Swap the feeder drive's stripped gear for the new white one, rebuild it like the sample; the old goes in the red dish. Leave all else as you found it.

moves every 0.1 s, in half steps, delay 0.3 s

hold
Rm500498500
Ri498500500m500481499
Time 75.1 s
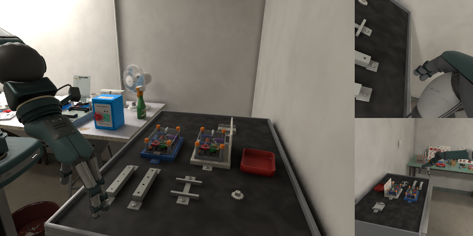C520 R460564331501600501578500438096t515488623i521606624m504606625e365501399

Ri496500500m500456485
Ri495500500m501444462
Rm502458456
Ri498500500m502481468
hold
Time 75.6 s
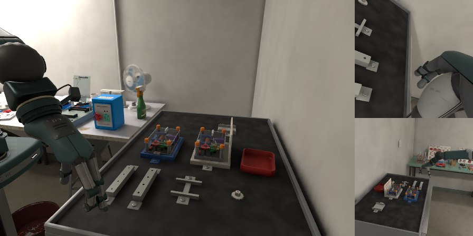C520 R460564331500600501578500438081t515488623i518606624m504563610e365501399

Rm501498493
Rm500500495
R500498500
R500492500e500492500
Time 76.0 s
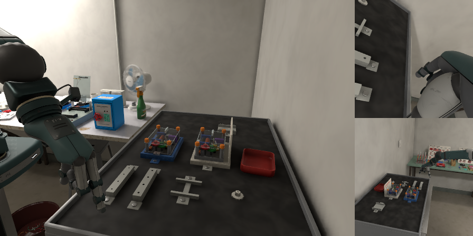C520 R460564331500600501578500438072t515488623i516605624m506544579e365501399

R500482500e500482500
R500474500e500474500
R500468500e500466500
R500462500e500460500
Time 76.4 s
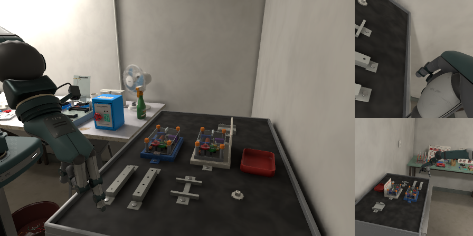C520 R460563331500600501578500438072t515488623i516605624m506544574e365500399

R500454500e500458500
R500448500e498458500
R500448500e498458500
R500456500e500460500
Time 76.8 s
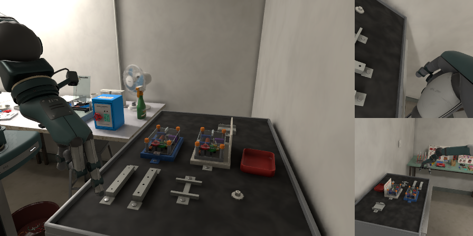C520 R460554331500600501578500438072t515488623i516605624m506544574e365491399

R500460500e500460500
R500464500e500460500
R500462500e500460500
R500458500e500460500
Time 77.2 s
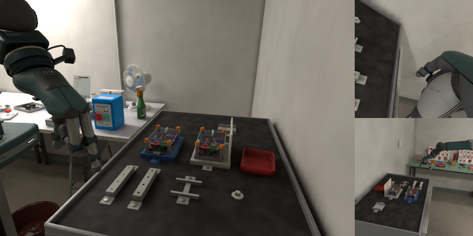C520 R460544331500600501578500438072t515488623i516605624m506544574e365482399

R500458500e500460500
R500462500e500460500
R500460500e500460500
R500460500e500460500
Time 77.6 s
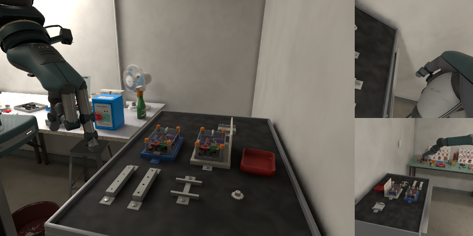C520 R460536331500600501578500438072t515488623i516605624m506544574e365475399

R500460500e500460500
R500462500e500460500
R500460500e500460500
R500460500e500460500
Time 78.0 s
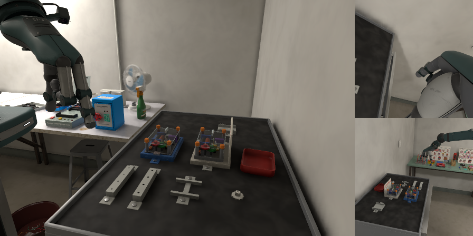C520 R460527331500600501578500438072t515488623i516605624m506544574e365466399

R500460500e500460500
R500460500e500460500
R500462500e500460500
R500462500e500460500
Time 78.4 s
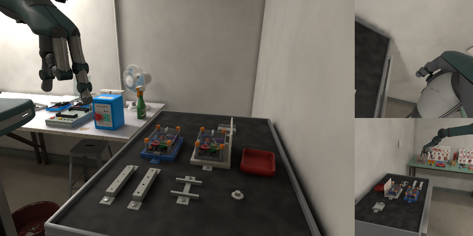C520 R460518331500600501578500438072t515488623i516605624m506544574e365457399

R500460500e500460500
R500460500e500460500
R500460500e500460500
R500460500e500460500
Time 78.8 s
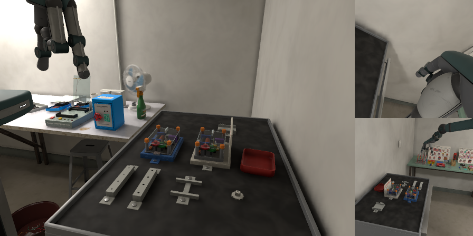C520 R460509331500600501578500438072t515488623i516605624m506544574e365447399

R500460500e500460500
R500460500e500460500
R500460500e500460500
R500464500e500460500
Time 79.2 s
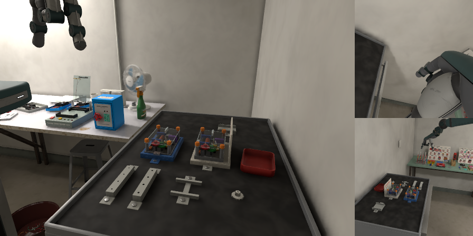C520 R460501331500600501578500438072t515488623i516605624m506544574e365440399

R500470500e502460500
R500476500e502466500
R500484500e500480500
hold
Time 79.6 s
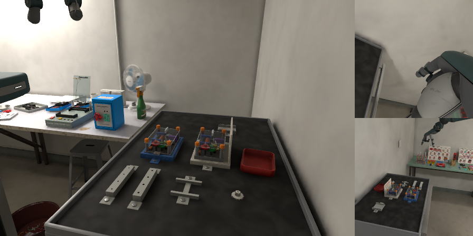C520 R460493331501600501578500438072t515488623i516605624m506544574e365431399

hold
R500508524500496500500t500504501i499496501
R497518550500492500500t500512501i499489501
R497524568500490500500t500512501i500489501
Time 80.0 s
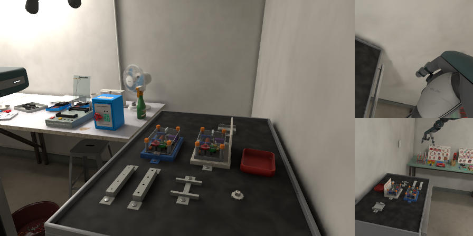C520 R460490331500600501578500438072t515488623i516605624m506544574e365426399

R495528577500488500500t500512499i500487496
R492532583500488500500t500510494i500487489
R488536591500486500500t500512487i501486483
R485536597500484500500t500511484i501489486
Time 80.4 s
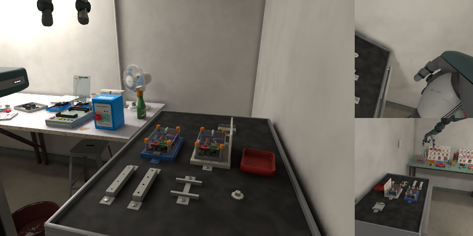C520 R459496344500600500583500444053t515501624i515592625m506544574e361423405

R481538600500484502500t500510488i501490493
R475538598502484502500t501512493i501490498
R470538596502484500500t501510497i501488500
R468538594502484500500t502511499i501493500
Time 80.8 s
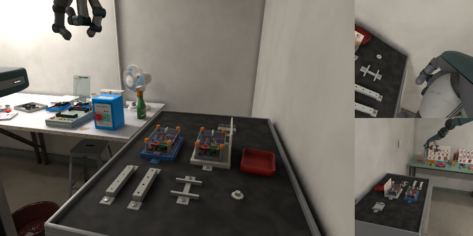C520 R456503361501600500588499452032t516514611i516576608m506544574e356421411

R466538593502484500500i501495500
R464536585502484500500t501505500i501497500
R463532577500486502500t500502500i500499500
R463530571502486502500t500499499i501494498m500500499
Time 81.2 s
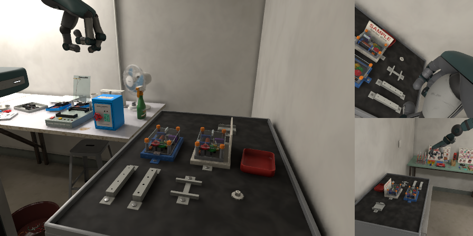C520 R448512384501600500593499464012t517527607i518565608m506544574e347418419

R464526565502488500500t499500500i500499500m500499500
R468522554502490500500t500502499i500496499m500500499
R473518542500492500500t501509497i501493497m500500497
R486512525500494500500t500502499i500499499m500501500
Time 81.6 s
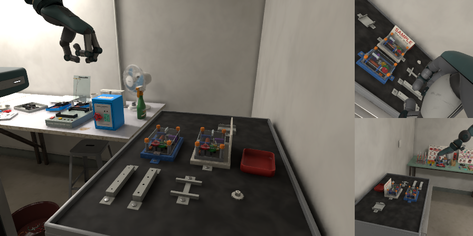C520 R440518397500600500596500473009t518529606i518561607m506544574e341417421

Rt500500501i499503501m500500501
R500500504
Rm500500501
B500500501
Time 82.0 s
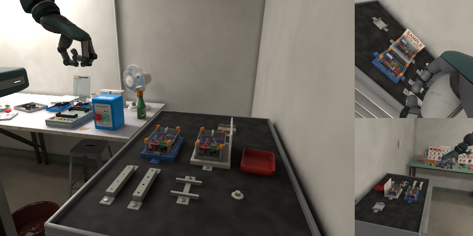C520 R435522404501600499598499478003t518533605i518559606m506544573e337417423

B500500507
B500500519
B500500534
R500500502 B500500547
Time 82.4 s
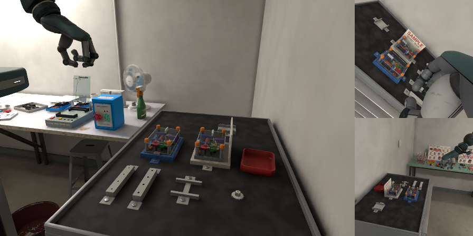C520 R435522405501600500598499478006t517532606i518562608m506544574e337417423

B500500557
B500500565
B500500571
B500500574
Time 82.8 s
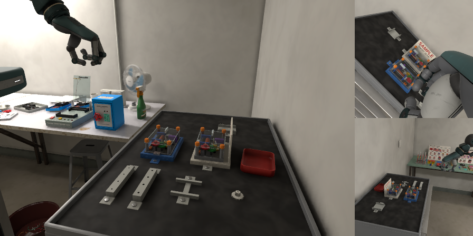C520 R437522421500600500600500492006t517532606i518562608m506544574e337417425

B500500573
R500500502 B500500570
B500500564
R500500500 B500500556
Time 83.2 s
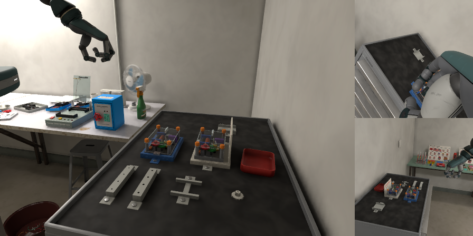C520 R435522447500600500599500514006t517532606i518562608m506544574e336417429

B500500545
B500500533
B500500519
R500500498 B502500506
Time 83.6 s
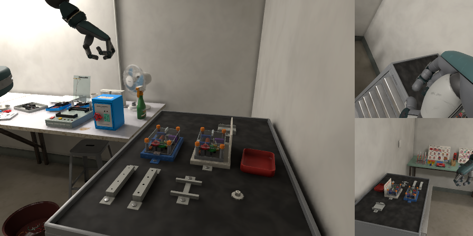C520 R430522465500600500596500529006t517532606i518562608m506544574e336417431

B511500500
R502500500 B524500499
B538500499
B549500499
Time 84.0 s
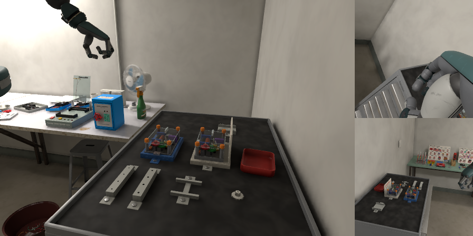C520 R428522470501600500594499534006t517532606i518562608m506544574e335417433

B556500500
B559500500
B559500500
B556500500
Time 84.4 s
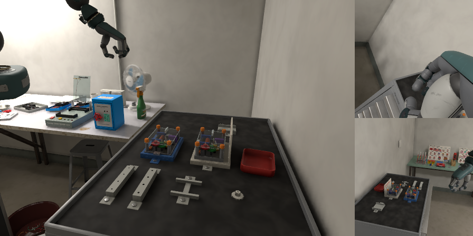C520 R447522480501600500594499534006t517532606i518562608m506544574e354417443

B548500500
B537500500
B524500500
hold
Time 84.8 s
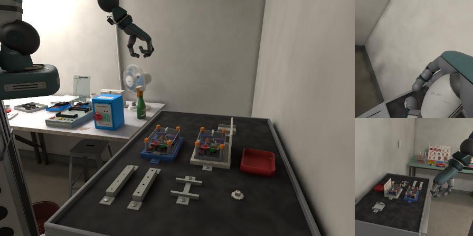C520 R469522491500600500594500534006t517532606i518562608m506544574e375417454

B501500494
R496498496500500500500 B499500483
B500500470
B500500459
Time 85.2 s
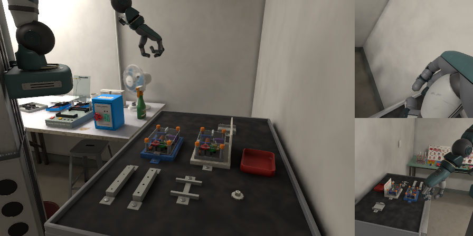C520 R474522493500600500594500533006t517532606i518562608m506544574e381417457

R502500500 B500500449
B500500440
B500500433
R502500500 B500500428
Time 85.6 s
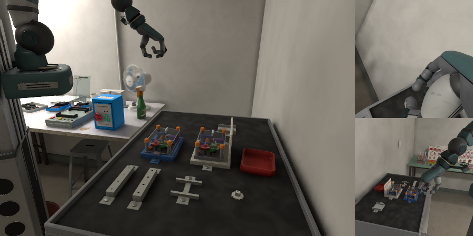C520 R479522480500600500598500522006t517532606i518562608m506544574e382417455

B500500424
R500500498 B500500423
R500500498500502500500 B500500425
B500500427
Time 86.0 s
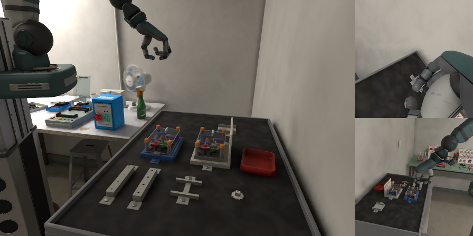C520 R483522459500600500600500504006t517532606i518562608m506544574e383417452

R500500500500500500500 B500500431
B500500438
B500500447
B500500456
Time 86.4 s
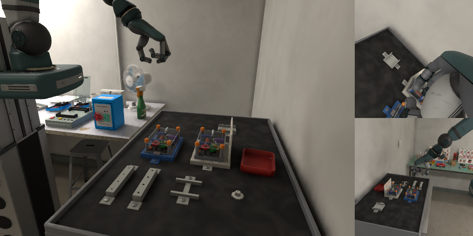C520 R481522429500600500598500478006t517532606i518562608m506544574e383417447

B500500467
B500500479
R500500502 B500500491
hold
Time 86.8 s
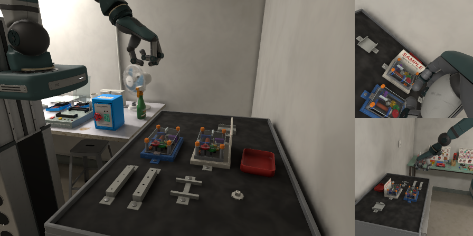C520 R478522413500600500594500465006t517532606i518562608m506544574e382417445

hold
hold
R503498484500504500500 B500500500
R506496464500508500500
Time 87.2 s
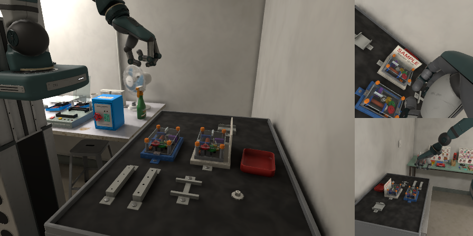C520 R477522411500600500593500463006t517532606i518562608m506544574e382417444

R510498443500512498500
R511508429498516498500
R511536431498514498500
R508566441498512496500
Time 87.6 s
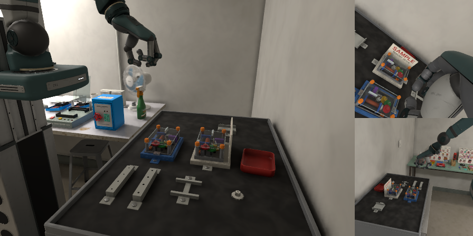C520 R478521404501600500591500458006t518532606i518562608m506544574e385417443

R505586458498508496500
R500594474498504496500
R499596484498502496500
R499598490498502496500
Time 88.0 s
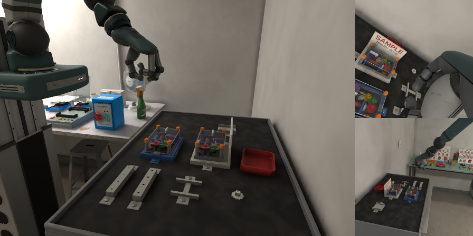C520 R481534392502600499587498450006t517532606i518562608m506544574e398420435

R500592494
R498580496498500498500
R498560498
R498540500
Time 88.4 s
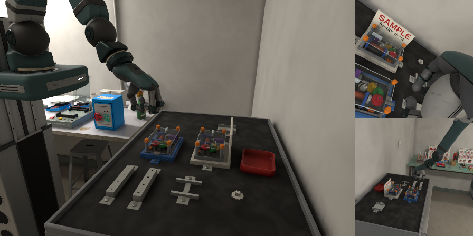C520 R481552390504600498586496449006t517532606i518562608m506544574e410425427

R498522500500500498500
hold
R500500500
hold
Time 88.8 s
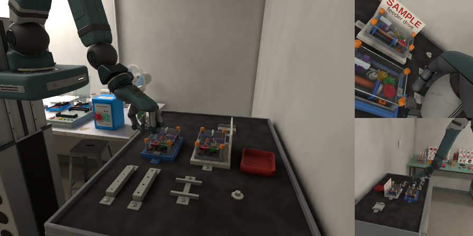C520 R481564390505600497586495449006t517532606i518562608m506544574e421432421

R500502500500500500500
R500516498
R500530498
R500530498
R500522500
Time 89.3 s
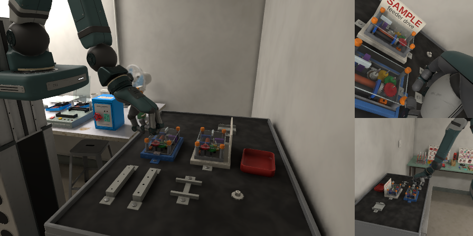C520 R481565390505600497586494449006t517532606i518562608m506544574e423433420

R498512500
hold
hold
R500500500
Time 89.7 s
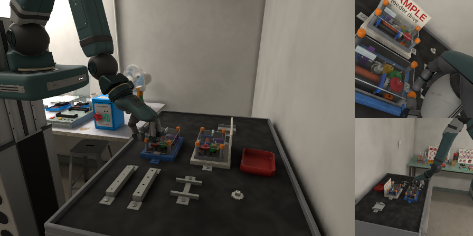C520 R481570389505600497586494449006t517532606i518562608m506544574e426436418

R500498500i500501501
hold
R500502498
Rt500505500i500495500
hold
Rt500500499i500495500
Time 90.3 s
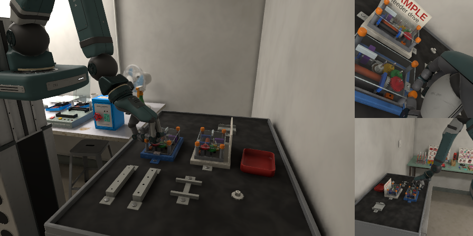C520 R481570389505600497586494449006t517532606i518562608m506544574e426437417

R500502500t500499499i500495500
Ri500499500
Rt501506497i501496497m500500499
R498502500500500500500t502513494i502491494m500500497
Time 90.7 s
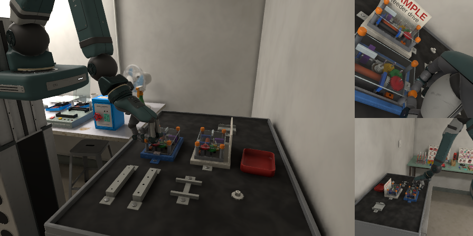C520 R481570389505600497586494449003t517532607i518557608m506544574e426437417

Rt502517492i503487492
R500498500t502515492m500500497
R502492500t502516492i503486493m500500497
R500486498t502516491i503486492m500500497
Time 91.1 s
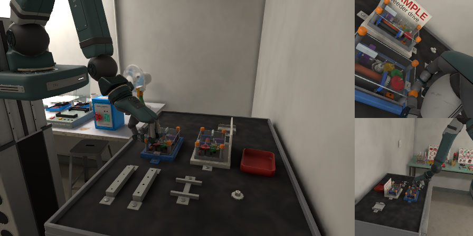C520 R480571389505600497586494449001t518534606i519556607m506544572e426437417

R500478498m500500497
R500478500m500500497
R500486500
Rm500500497
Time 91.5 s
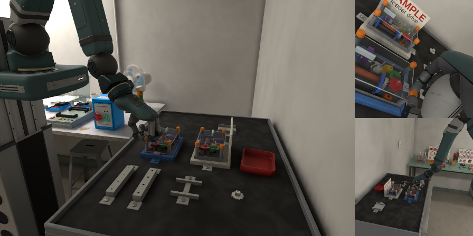C520 R480569389505600497586494449000t517535606i519555607m506544569e425436418

hold
hold
R501496484500504500500t502512494i502489493m500501498
R502492466500508500500t502510496i502491495
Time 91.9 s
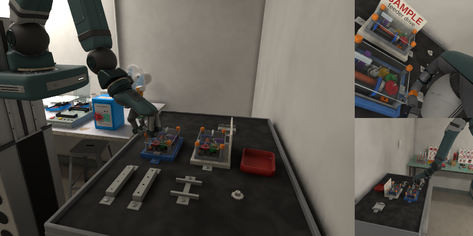C520 R480566389505600497586494449000t517535606i519555607m507544565e423434419

R500494442500512500500t502508496i501492495
R501496422500514500500t502507497i499493496
R502498410500516500500t502506497i500493496
R501500400500518500500t501506497i501494497
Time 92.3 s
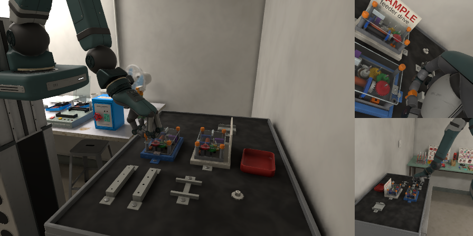C520 R481565384505600497584494445000t517535606i521555607m507545563e422434418

R499500398500516500500i501495497
R499502398498516500500t501506497
R500510406498514500500t501505498
R499520420498512500500
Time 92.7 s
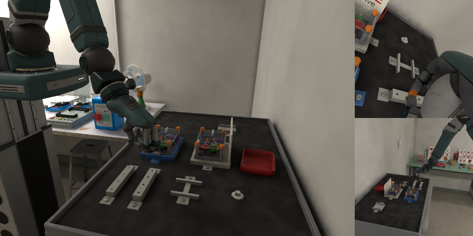C520 R482565365505600497576494435001t518534606i519556607m507545563e422437411

R498526448
R498528474498504500500
R497520490
hold
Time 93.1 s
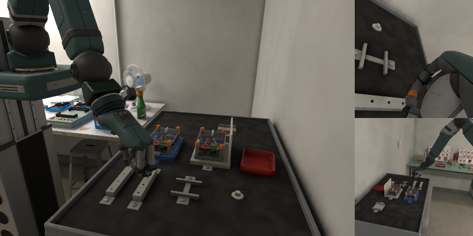C520 R482569345504600496569494428002t518534606i519556607m507545563e423444400

hold
hold
R498510500
R498518500
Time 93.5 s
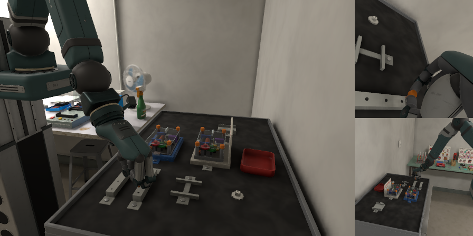C520 R482571344504600496569494428002t518534606i519556607m507545563e424446399

R500518500
R500512500500500500500
R500506502
hold
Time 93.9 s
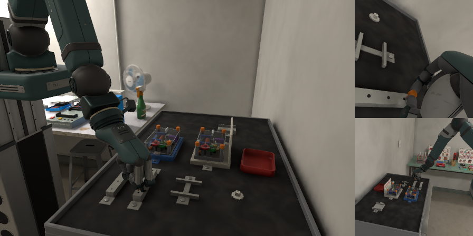C520 R481574344504600496569494428002t518534606i519556607m507545563e425448398

hold
hold
R500508500
R500514500
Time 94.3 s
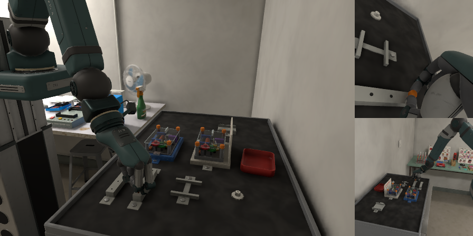C520 R481575344504600496569494428002t518534606i519556607m507545563e425449397

hold
hold
hold
Rt500504498i500496498
